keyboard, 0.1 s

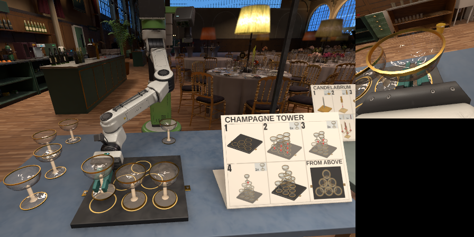R -245 409 428, 5 34 -94, -100 0 -6, 15. Base. Camera 487, 0 38 92, 100 1 0

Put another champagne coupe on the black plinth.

> d1 f5 s5 x15
